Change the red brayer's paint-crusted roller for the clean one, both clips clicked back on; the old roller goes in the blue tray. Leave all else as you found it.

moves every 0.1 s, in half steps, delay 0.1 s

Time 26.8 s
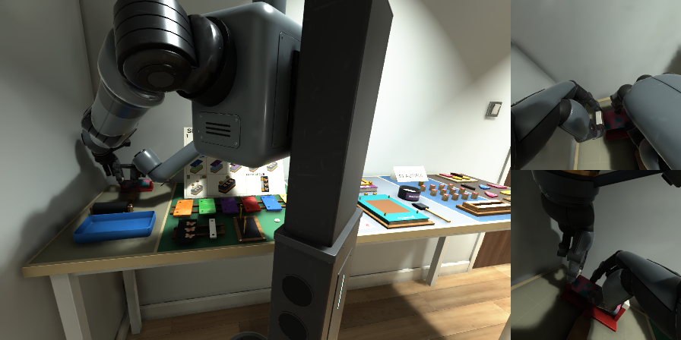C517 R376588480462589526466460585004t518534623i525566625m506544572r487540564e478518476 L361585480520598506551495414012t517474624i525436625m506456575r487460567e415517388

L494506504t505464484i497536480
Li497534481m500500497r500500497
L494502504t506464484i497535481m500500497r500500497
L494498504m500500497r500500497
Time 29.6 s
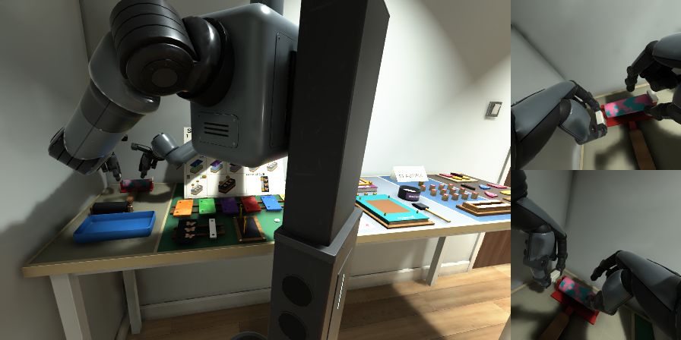C517 R388578481458591506462476590019t518523624i526573625m506544574r487540566e493509492 L364578470520598506551495414011t519474623i525437625m506455563r486457556e410529368

R523492521481520489500 L518516449t502487497
R509492519484524486500 L514528458i499512496
R502494516488526484500 L509538469
R495494511491526481500 L505542483
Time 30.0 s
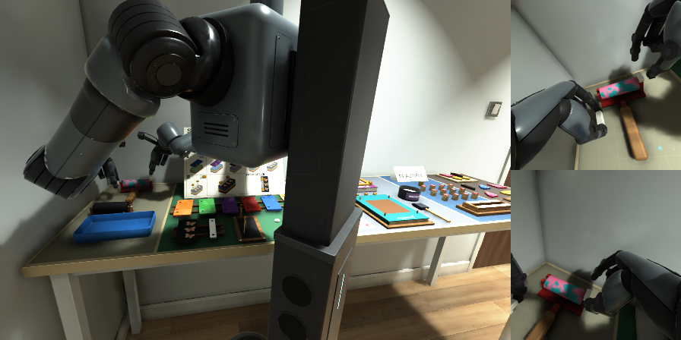C517 R394575486466594497478495597022t517520624i526574625m506544574r487540567e496506495 L367583458520598506551495414012t519474624i525437625m506455563r486457556e411536354

R491494505494526480500 L503542493
R490498502494524478500 L501532498
R491498500494520478500 L501520498
R494500499496514483500e466494478 Lt501487497
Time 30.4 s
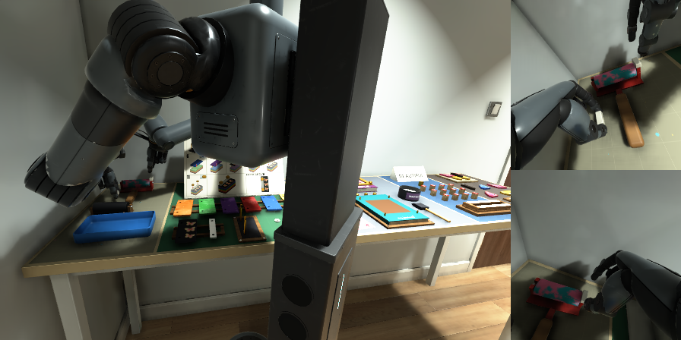C517 R393575487478598497494501600022t517520624i526574625m506544574r487540567e489506491 L368590457520598506551495414012t519474624i525437625m506455563r486457556e413538353

R496500498498508490500
R500500500500504496500
L502500501
R500500500
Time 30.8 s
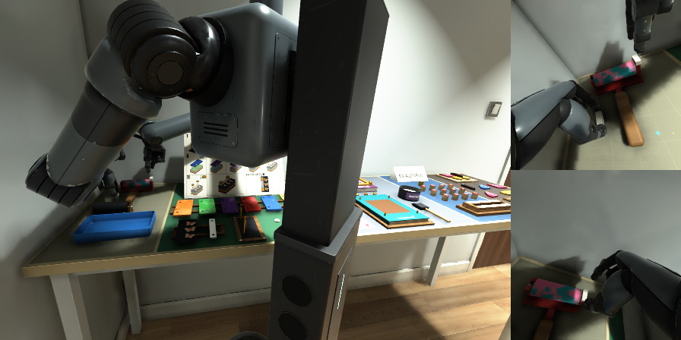C517 R392575487487599497502504600022t517520624i526574625m506544574r487540567e483505488 L368591456520598506551495414011t517474624i525437625m506455563r486457556e413538354

hold
hold
L500500500499500502500
L500502500498500504500
L502502501498500504500
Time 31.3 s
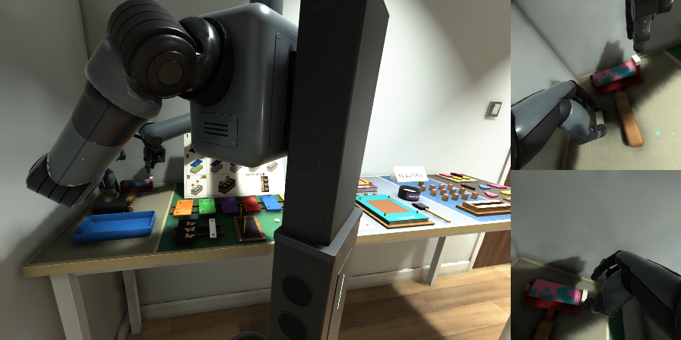C517 R392575487487599497502503600022t517520624i526574625m506544574r487540567e483505488 L368591457519598505551495414011t517474624i525437625m506455563r486457556e413538354

L502502501498500504500
hold
Lt501490498i499509497
Lt501497499i500503499
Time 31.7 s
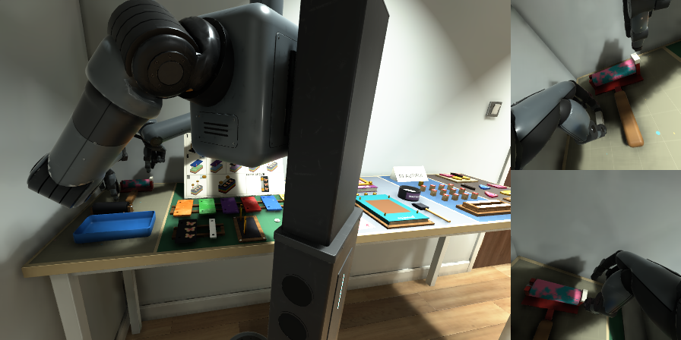C517 R392575487487599497502503600022t517520624i526574625m506544574r487540567e483505488 L368592457517598505551495414011t517474624i525437625m506455563r486457556e413538354

Lt500501500i500499500
Lt500501500i500499500
Lt500502500i500498500
Lt500502500i500498500
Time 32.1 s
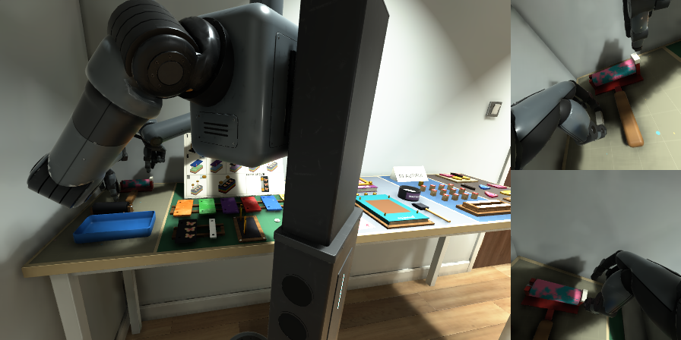C517 R392575487487599497502503600022t517520624i526574625m506544574r487540567e483505488 L368592457517598505551495414014t517475624i525435625m506455563r486457556e413538354

Lt500505500i500494500m500500502r500501502
Lt500503500m500500506r500501505
Lt500501500r500501505
Lm500500506r500501505
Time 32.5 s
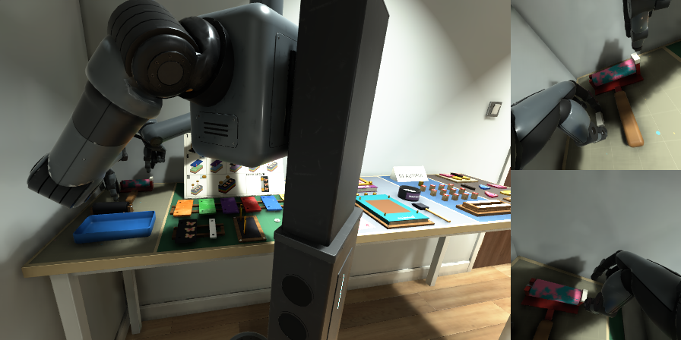C517 R392575487487599497502503600022t517520624i526574625m506544574r487540567e483505488 L368592457517598505551495414020t517479624i526430625m506455566r487458559e413538354

Lt500499500m500500505r500501505
L500492500m500501505r500501505
L500484500m500501504
L504472506504502502500
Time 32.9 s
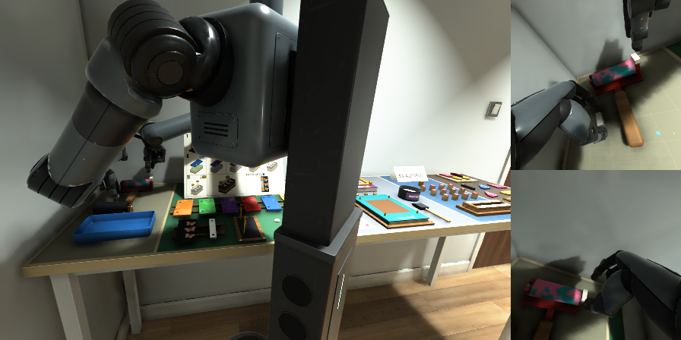C517 R392575487487599497502503600022t517520624i526574625m506544574r487540567e483505488 L368590457517598505551495414019t517478624i526429625m506456573r487459565e413538353

L508462517508506501500t500497500i500504500
L516462529514512502500t500492500i500506500
L521468542520516500500t500490500i500506500
L525476548520518498500t500496500i500506500
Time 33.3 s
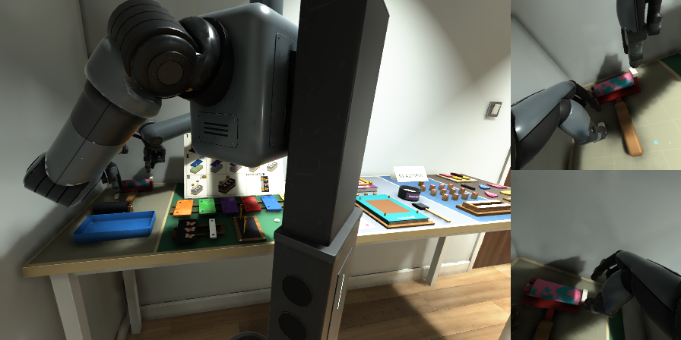C517 R392575487487599497502503600022t517520624i526574625m506544574r487540567e483505488 L370584460516598510546501411015t517476624i525432625m506456574r487459566e412537353

R500500500499500502500 L527482553522518499500t500496500i500506500
R499502502499500506500 L527484558522518499500i500504499
R501508503498502510500 L523490558522518501500t500493498i499507497m500500498r500500499
R501516503495502515500 L521502553521518503500t500500499i500501500m500500501r500500501
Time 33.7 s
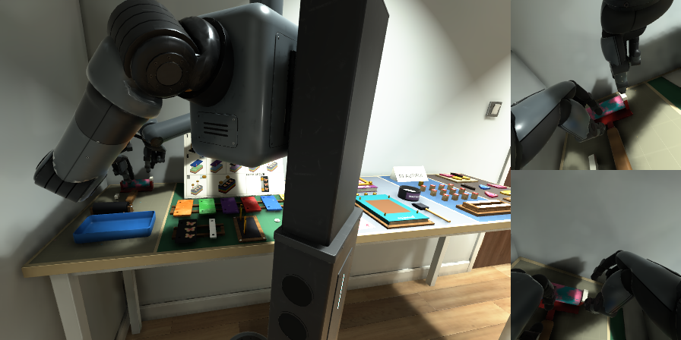C517 R392575487485599497502504600022t517520624i526574625m506544574r487540567e484505488 L376579472520595523534516407005t517469624i525439625m506456574r487459566e413537358

R500524504496500518500 L518516545519514502500t499500500i500499501m500500501
R499532502498500514500 L513526530513508501500t500502501
R500538500 L507530514508504501500
R500536500e496510494 L503532503
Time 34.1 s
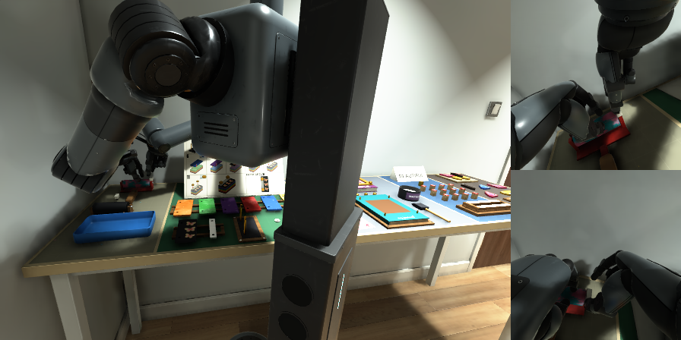C517 R392581488473596494502507600022t517520624i526574625m506544574r487540567e488510489 L380582483521592534523529407003t517468623i525440625m506456575r487459567e415536366

R498530499 L501530498
R499520502 L501532498
R498516504 L500536500
L500536500t499501501
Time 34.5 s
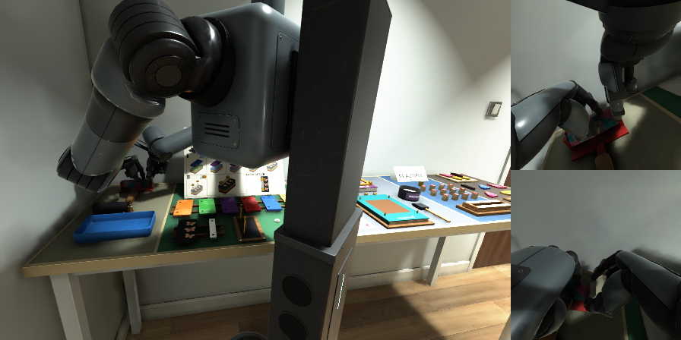C517 R392586487473596495502506600022t517520624i526574625m506544574r487540567e487511488 L380584483521591537523532408003t518467623i525438625m506456575r487459567e416536367

R496508505
R498506505 Li500502499
Lt498501501i500503499
Rt500503500i500498500 L502536501t498502501
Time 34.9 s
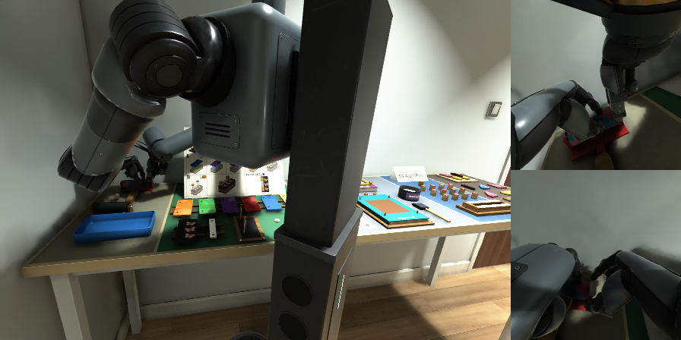C517 R392587487473596495502506600022t517520624i526574625m506544574r487540567e487512488 L380584483521591537523532408003t518466623i525438625m506456575r487459567e416536367

R496506505498502499500t500504500
R497506503498504499500t501514498i499488498m500500498r500500498 L500536500t499498499i499504499r500500499
Rt500504500i500497500m500500501r500499500 Lt500494498i500507498m500500497r500500497
Rt500507500i500494500m500500501r500500501
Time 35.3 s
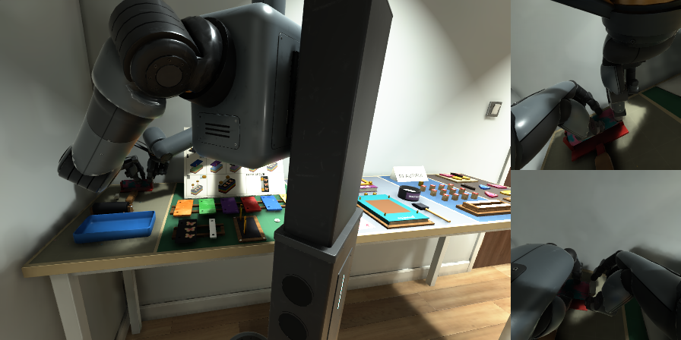C517 R393587487473596495504506600015t517525623i526570624m506544574r487540566e487512488 L380584483521591537523532408003t518467623i525438625m506456575r487459567e416536367

Rt500504499m500500501r500500501 Lm500500497r500500497
Rt502518494i499482494m500500497r500501498 Lm500500497r500500497
Rt504531487i498471486r500500497
Rt504533485i497468484m500500497r500500497
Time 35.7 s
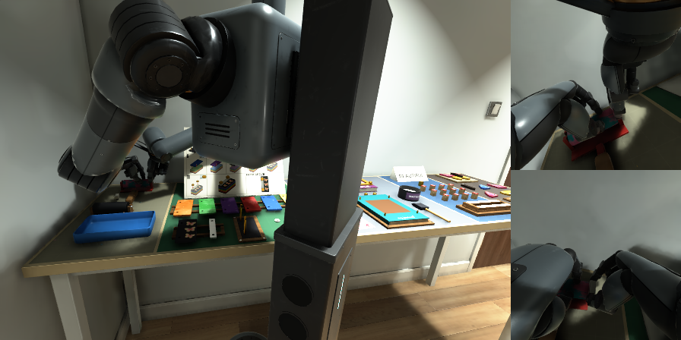C517 R393587487473596495504507600008t516530623i525565624m506544572r487541565e487512487 L380584483521591537523532408003t518466623i525437625m506456570r487459562e416536367

R496502505t505535485i497467484m500500497r500500497 Lm500500498r500499499
R498500505t506534485i497468484m500500497r500500497
R498496505m500500497r500500497
R498492505m500500497r500500497
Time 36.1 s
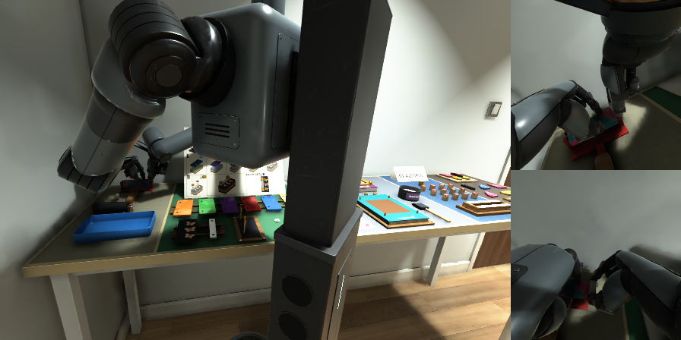C517 R393587487473596495504507600007t515530623i525565624m506544569r487540562e487512487 L380584483521591537523532408003t518466623i525437625m506456569r487458561e416536367

R498486505
R496480505i497467483m500500497r500501497
R498476504
R498484505
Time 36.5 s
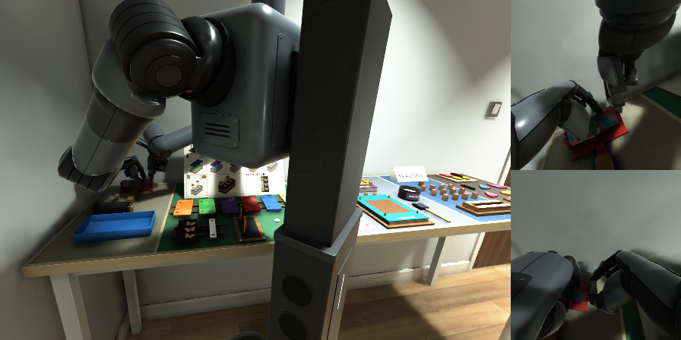C517 R393582487473596495504507600006t512532622i525565624m506544566r487541558e488511489 L380585483521591537523532408003t518465623i525437625m506456569r487458561e416536367

R495488507t511532485m500501498r500501499
R494492504
R496498505
hold
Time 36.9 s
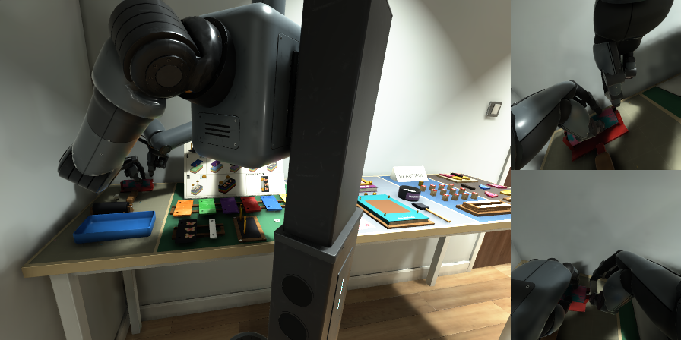C517 R393579487473596495504506600007t512532622i525565624m506545564r487542557e488509489 L380585483521590537523532408003t518466623i525437625m506456569r487458561e416536367

hold
R496506505t512532486r500501499
hold
hold
R495508507
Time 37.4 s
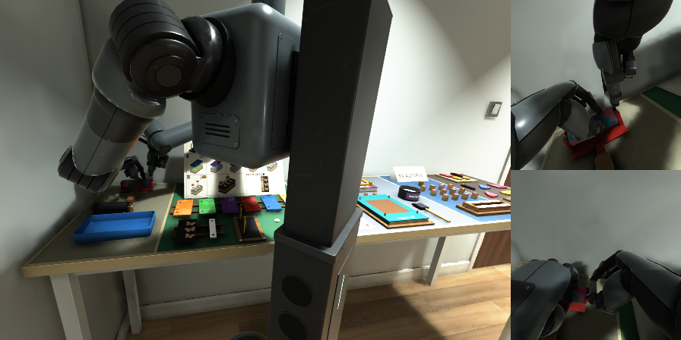C517 R393579487473596495504507600007t514531622i525565624m506545564r486543556e488509489 L380585483521590537523532408003t518466623i525437625m506456569r487458561e416536367

R492510508
R492510508
hold
hold
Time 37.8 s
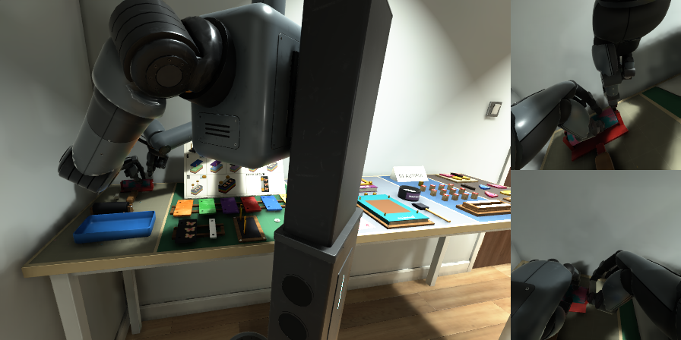C517 R392580487473596495504507600008t516531623i525565624m506545564r486543556e488510489 L380585483521590537523532408003t518466623i525437625m506456569r487458561e416536367

R504496502t509531487i498469485 L501530498
R512484497499500502500t508524491i498475490m500500499e513486515 L501522498t500496499i500506498
R524466491t507520493i498479492 L500510500t500499500i500502500
R537450481499502502500t505517495i498482494 L500498500494498499500t500501500i500499500
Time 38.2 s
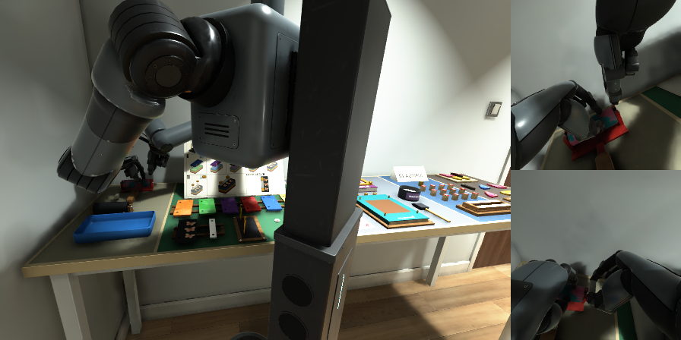C517 R395576486472596495504507600009t518530623i525565624m506545563r486543556e491507492 L380584483521591536523531408003t518465623i525437625m506456569r487458561e416536366

R545438476t504515495i498484494 L497488501490496502500t500502500i500498500
R551432474502502501500t503514496i498485495e534470526 L495482502488492503500t500502500i500497500
R556432477t503513497i499487496e535466524 L494484504483486504500t500505500i500496500m500500501r500500501
R561434481499498497500t502512497 L492492503477482503500t500511501i501492500m500500503r500501503
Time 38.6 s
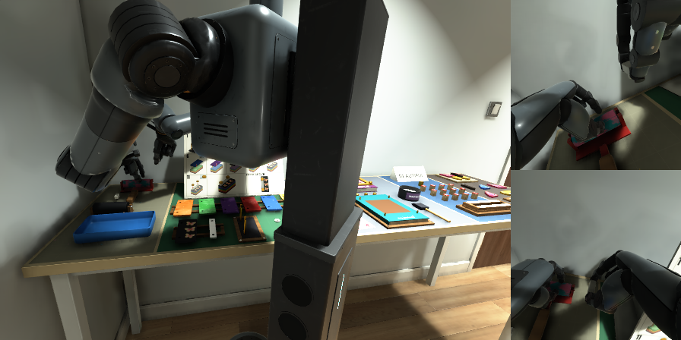C517 R406561481470595496505506600010t519529623i525565624m506545563r486543556e499501497 L379582484518594528528523407007t518468623i525434625m506456569r487458561e415535367

R562440488t502512497i499488497 L489496504474482504500t499516501i501487500m500500505r500501504
R560452493500498496500i499489497 L487498505475480507500t499514501i501490500r500501504
R543466497t502511497 L487498505477480507500t499509500m500500503
R527480499499500497500 L488500503478484506500m500500502
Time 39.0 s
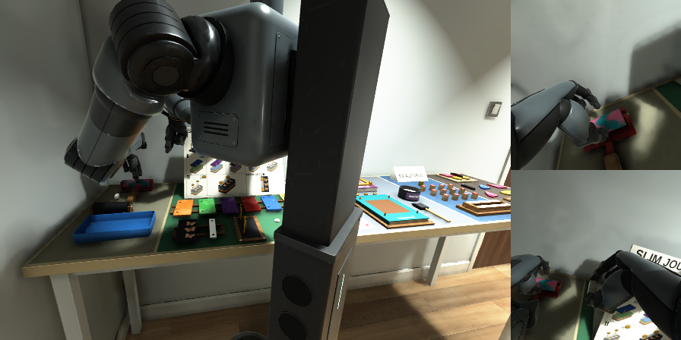C517 R418550478472596495504506600010t519529623i525565625m506545563r486543556e508496501 L376581484511599512542506409028t517484624i526422625m506456574r487460566e416531374

R513490499 L490498502484488502500
Rt501510497 L495500502490492502500
Ri499490497
hold
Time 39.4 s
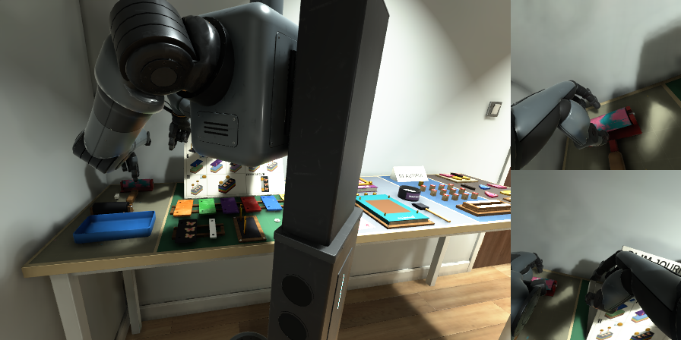C517 R420549478473596495504507600010t518528623i525565625m506545563r486543556e509496502 L375581484509599504547499412029t517485624i526422625m506456575r487460566e416529378

hold
hold
hold
R502498496
R504496495
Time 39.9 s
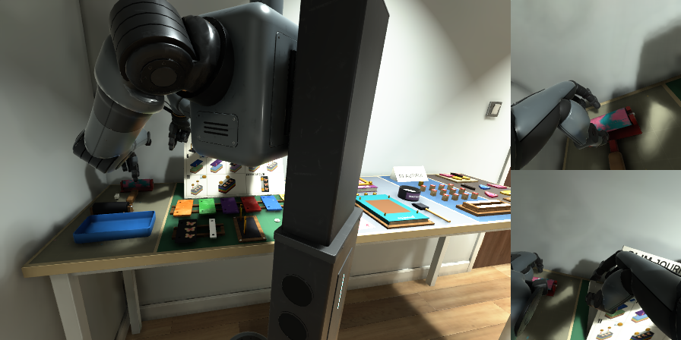C517 R420549478473596495504507600010t518529623i525565625m506545563r486543556e509496502 L375581484509599504547499412030t517485624i526422625m506456575r487460566e416529378

hold
hold
hold
L500510500
L500520500500498500500
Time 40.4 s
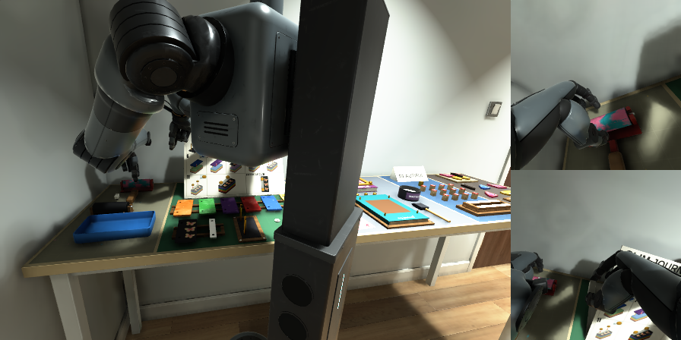C517 R420548478473596495504507600010t518529623i525565625m506545563r486543556e509496502 L375581484509599504547499412030t517485624i526422625m506456575r487460566e416529378

L502528501
Rt500510498 L502530501
L502526501
L500518500
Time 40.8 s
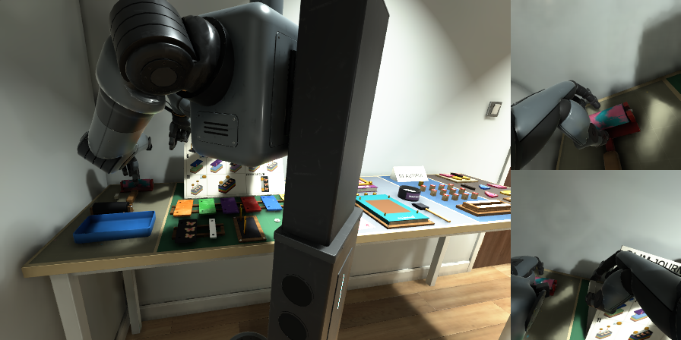C517 R420548478473596495504507600010t518529623i525565625m506545563r486543556e509496502 L375587484509599504548499412030t517485624i526422625m506456575r487460566e418529379

hold
hold
Lt500496500i500503500
L500500500t500491500i499508500
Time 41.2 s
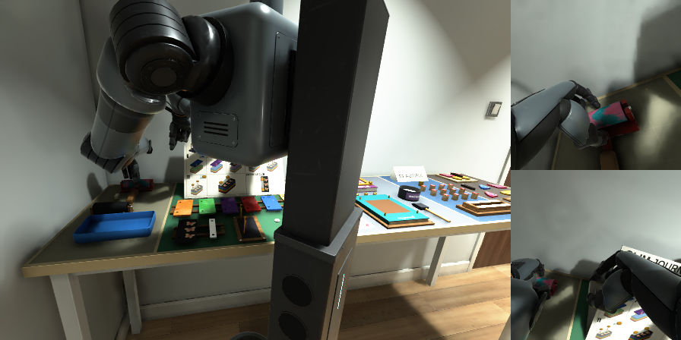C517 R420548478473596495504507600010t516529623i525565624m506545563r486543556e509496502 L375589484509599504548499412029t517485624i526422625m506456575r487460566e419530380

Lt500487500i499512500
Lt500499500i500504500
Lt501496499i500504499m500500499
Lt501490497i499509497m500500497r500500497
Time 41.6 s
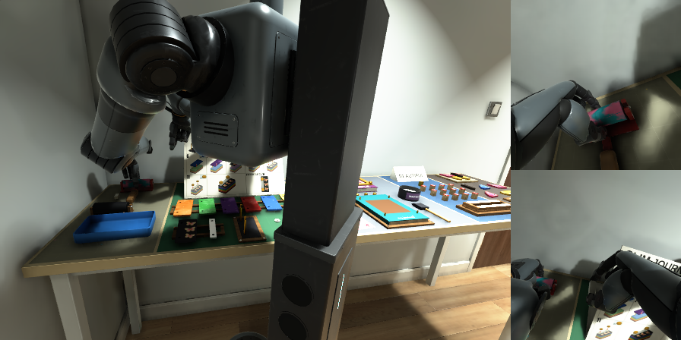C517 R420548478473596495504507600010t516529623i525565624m506545563r486543556e509496502 L375589484509599504548499412019t517478624i526430625m506456575r487460566e419529380

Lt501485497i499513496
Lt501490498i499509498m500500497r500500497
Lt501488498i499511498m500500497r500500497
L500494500t502488498m500500497r500500497
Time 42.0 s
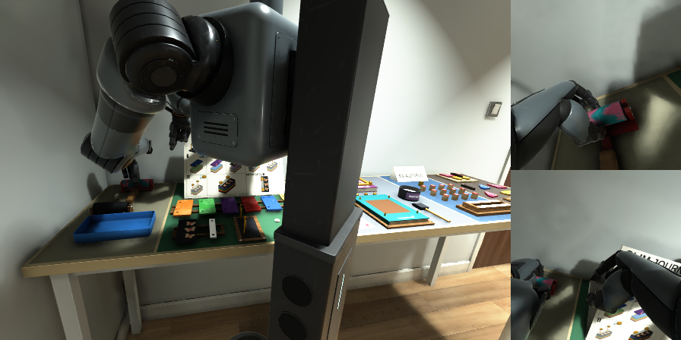C517 R420548478473596495504507600010t516529623i525565624m506545563r486543556e509496502 L375590484509599504548499412016t516476623i525431624m506456571r487460563e419530380

L500488500i499512497m500500497
L500480500m500500497r500500497
Rt503510498 L501472498
L502458495501500498500m500500497r500499497e481498483
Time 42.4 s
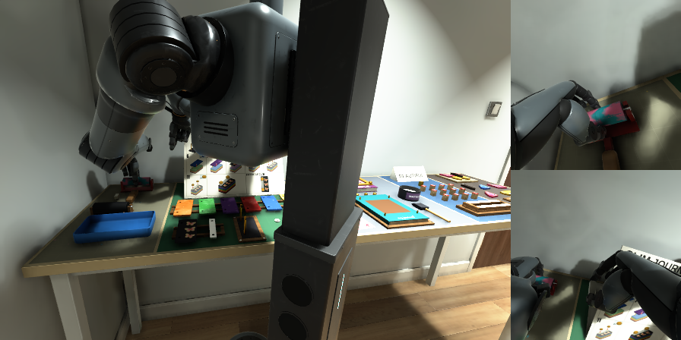C517 R420548478473596495504507600010t516529623i525565624m506545563r486543556e509496502 L375586484509599504548499412016t516476623i525432625m506456567r487460559e418529379

L504450486501502494500t503486497i499513496m500500497e471494472
L507444468501506487500t503484496i499515495e468498458
L514440449502510481500t503482496i499517495m500499498r500499499
L519442432501512478500
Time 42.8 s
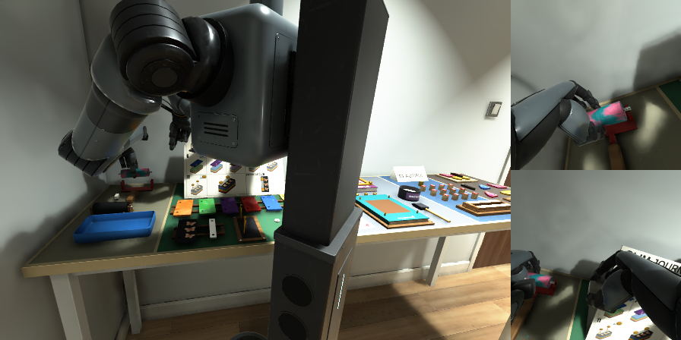C517 R420548478473596495504507600010t517528624i525565624m506545563r486543556e509496502 L376575480515599505545497411016t516476623i525432624m506456564r487459557e413529373

L523448418501512478500r500499499
L528460412500510480500
L529470408497508481500
L530480406496506485500
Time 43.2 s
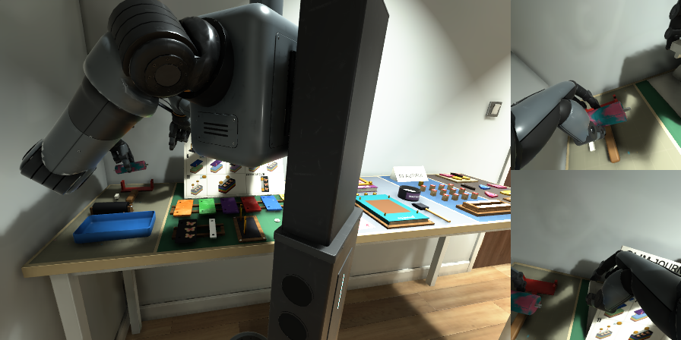C517 R420548478473596495504507600010t517528624i525565624m506545563r486543556e509496502 L383564459531595503537491407016t515475623i525432625m506455563r486458556e409534352

L531488404496506489500
L532494403495504496500
L532500403
L532506403497498503500
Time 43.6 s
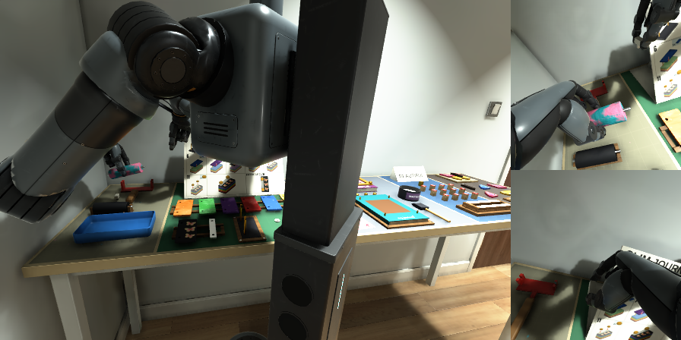C517 R420548478473596494504507600010t517528624i525565624m506545563r486543556e509496502 L389562438534594501534488407016t515475623i525432625m506455563r486458556e412538333

L533512401495496507500
L531520404495496511500
L527530407497496516500
L523544418499494522500t505483496
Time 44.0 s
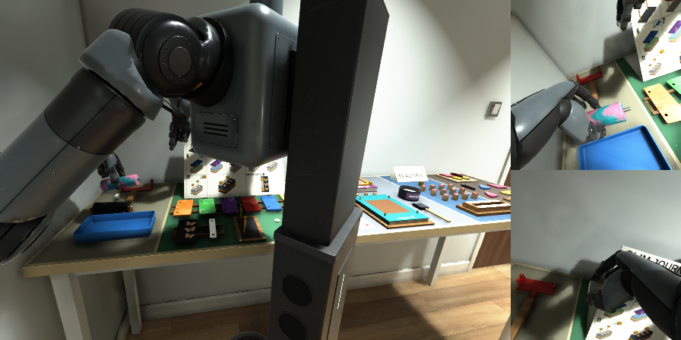C517 R420548478473596495504507600010t517528624i525565624m506545563r486543556e509496502 L395567417525597499538490408016t515475623i525432625m506455563r486458556e422539312

L519552432501494522500
L514544454501496518500
L508532473501496512500
L502516490502498505500
